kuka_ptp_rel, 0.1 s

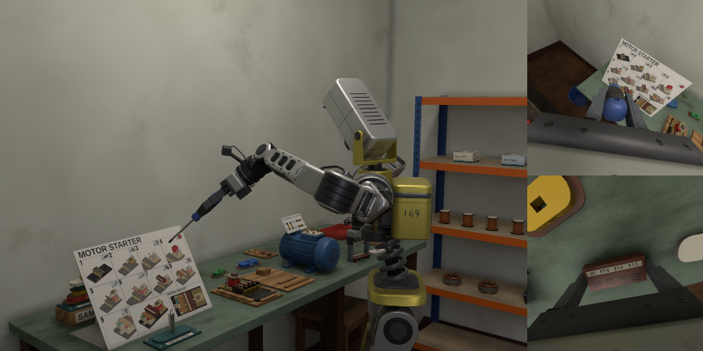R joints 73 109 -126 76 -66 42 -8, 94 -665 18, -1 -1 -100, -60 -80 1, 98. L joints 139 72 -117 125 -109 67 57, 483 290 424, 79 0 -61, 0 -100 0, 32. Torso joints 470. Base. Camera 59 1747 717, 18 -97 -14, -98 -18 0

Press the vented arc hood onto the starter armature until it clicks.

R: PTP_REL {A1 -0.97, A2 0.42, A3 2.80, A4 0.49, A5 -0.98, A6 1.78, A7 0.92}
R: GRIP(87.9)
L: PTP_REL {A1 -0.05, A2 -0.14, A3 -0.01, A4 -0.07, A5 -0.01, A6 -0.02, A7 0.07}
L: GRIP(22.7)
